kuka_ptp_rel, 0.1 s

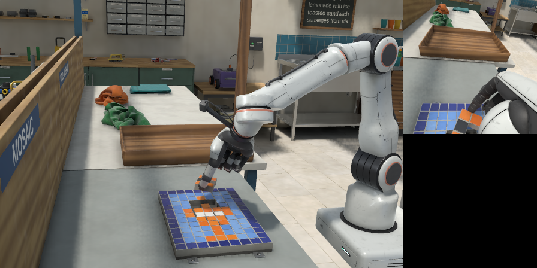R joints -20 8 105 -69 94 124, 588 9 105, 40 -10 -91, -34 -94 -5, 47, tips 21 20 177, 21 112 178, 9 64 89, -14 61 79, -31 60 72. Torso joints 393. Base. Camera 818 1122 549, -18 -95 -27, -98 18 4

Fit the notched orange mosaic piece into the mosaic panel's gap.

PTP_REL {A1 0.07, A2 1.82, A3 -2.06, A4 -0.03, A5 2.97, A6 1.51}
GRIP(31.3)
